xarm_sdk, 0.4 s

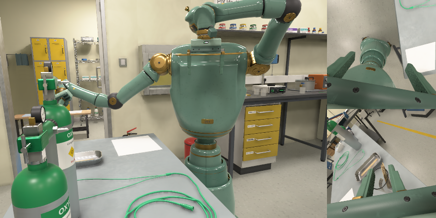R 296 -723 976, 87 22 -45, 3 -92 -39, 30. L 348 -24 1148, 0 0 -100, 0 -100 0, 110. Base. Camera 1227 -61 1159, -97 -14 -18, -14 99 -2
right.set_servo_cartesian([295.6, -723.0, 976.2, -138.9, -53.5, -33.0])
right.set_gripper_position(234)
left.set_servo_cartesian([348.3, -23.6, 1148.1, -180.0, 0.0, 0.0])
left.set_gripper_position(850)
base.move(0.0, 0.0, 0.0)

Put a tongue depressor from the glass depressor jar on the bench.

right.set_servo_cartesian([292.7, -726.4, 966.5, -138.1, -55.0, -31.6])
left.set_servo_cartesian([347.8, -23.3, 1148.0, -180.0, 0.1, 0.0])
